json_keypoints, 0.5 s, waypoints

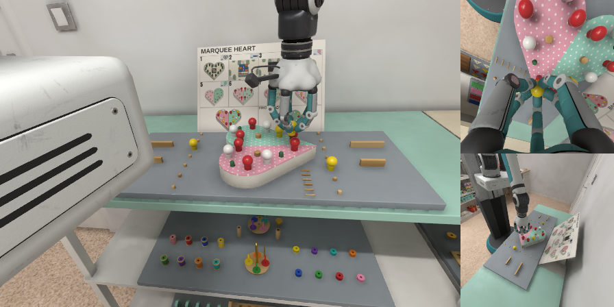R 575 -108 933, 0 0 -100, 99 -13 0, 18, tips 0 -16 145, 15 -5 145, 10 14 145, -10 14 145, -16 -5 146. Base. Camera 58 -228 1179, 75 42 -52, 45 -89 -8
{"arm": {"points": [574.2, -108.0, 1053.4, 556.0, -105.7, 933.3, 593.4, -110.5, 933.5], "thumb": [0.0, -15.8, 145.3], "index": [15.5, -5.3, 145.2], "middle": [10.0, 14.5, 145.3], "ring": [-9.8, 14.1, 145.1], "little": [-15.9, -4.6, 145.6]}, "base": [0.0, 0.0, 0.000]}

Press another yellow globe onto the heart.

{"arm": {"points": [549.8, -92.4, 1035.9, 531.7, -88.5, 916.0, 566.7, -95.8, 915.8], "thumb": [0.0, 9.4, 126.5], "index": [-18.0, 6.2, 116.5], "middle": [-10.8, -14.8, 116.6], "ring": [10.3, -15.0, 117.2], "little": [20.0, 4.6, 116.6]}}
